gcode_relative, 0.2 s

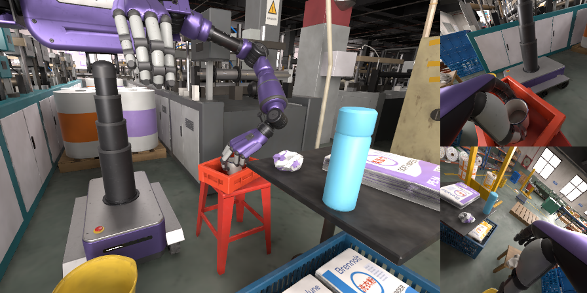R 650 129 983, 0 0 -100, 100 0 0, 168, tips 26 -18 216, 37 182 218, 7 183 219, -22 184 213, -49 181 180. L 353 579 524, -37 0 -93, 0 100 0, 79, tips 27 -27 218, 42 -132 220, 11 -132 219, -18 -75 98, -39 -73 89. Camera 1311 -7 993, -84 44 -31, 45 89 2

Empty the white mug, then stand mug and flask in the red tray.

T2 G91 G1 X-0.3 Y0.3 Z0.4 A0.0 B0.0 C0.0 S96.1
T2 M100 (thumb) 0.0 9.2 0.0
T2 M100 (index) 0.0 -10.0 -0.1
T2 M100 (middle) 0.0 -11.0 0.0
T2 M100 (ring) -0.5 0.3 4.2
T2 M100 (little) 1.1 3.0 3.3
